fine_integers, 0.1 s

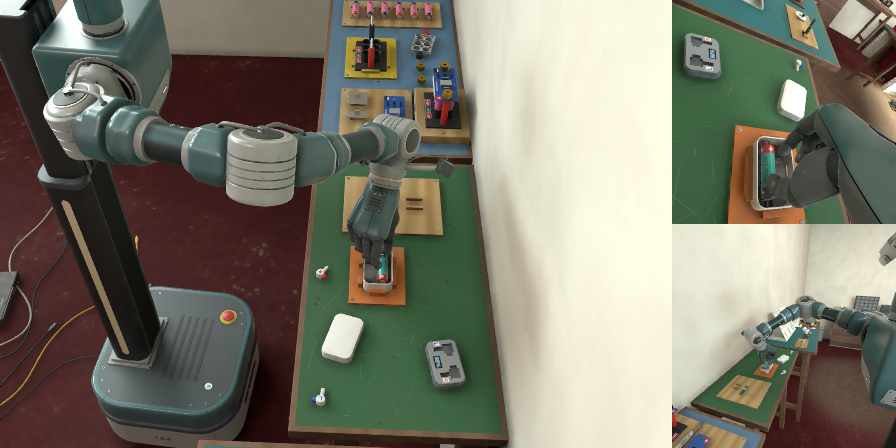R 555 -161 59, 10 -5 -99, -34 -94 1, 13, tips 15 27 125, 15 66 125, 6 43 74, -10 40 66, -22 39 59. Base. Camera 580 -992 1049, -9 67 -74, 99 13 0
55534,-16072,5920,30598,-5404,1637,1270,1497,2708,12467,1481,6626,12547,646,4330,7429,-984,4028,6583,-2169,3906,5935,0,0,0

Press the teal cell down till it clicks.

55632,-16106,5851,31294,-1371,649,1242,1484,2731,12464,1467,6603,12540,638,4343,7454,-987,4025,6570,-2150,3899,5934,-8,-7,0
